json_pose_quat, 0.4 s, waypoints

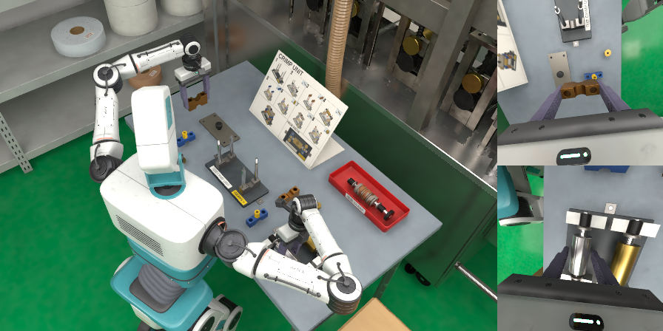R 256 -308 38, -17 5 -98, 93 -31 -18, 57. L 533 290 219, 0 0 -100, -95 31 0, 84. Base. Camera -440 -624 1422, 53 36 -77, 57 -82 0
{"right": {"position": [0.256, -0.308, 0.038], "rotation": [0.072, -0.807, -0.584, 0.055], "gripper": 0.057}, "left": {"position": [0.533, 0.290, 0.219], "rotation": [0.000, -0.587, 0.810, -0.001], "gripper": 0.084}, "base": [0.000, 0.000, 0.000]}

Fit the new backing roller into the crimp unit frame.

{"right": {"position": [0.255, -0.308, 0.043], "rotation": [0.072, -0.807, -0.584, 0.052], "gripper": 0.033}, "left": {"position": [0.533, 0.289, 0.221], "gripper": 0.074}}
